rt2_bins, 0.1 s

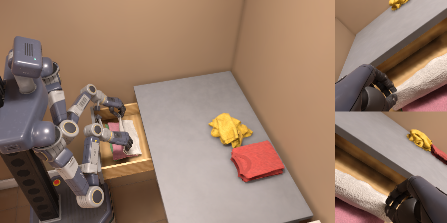R 387 -36 788, 11 10 -99, 99 -3 11, 0, tips 17 45 121, 20 61 126, 4 58 124, -13 54 122, -27 56 109. L 390 175 787, 11 -6 -99, -99 0 -11, 0, tips 16 -45 122, 20 -60 126, 3 -59 125, -13 -53 122, -28 -56 109. Base. Camera 336 -1128 2180, 17 66 -73, 97 -25 0

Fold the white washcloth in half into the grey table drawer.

0 123 128 123 128 131 129 255 128 128 128 128 128 128 128 128 128 128 128 128 128 128 128 123 128 124 129 133 126 255 128 128 128 128 128 128 128 128 128 128 128 128 128 128 128 128 128 128
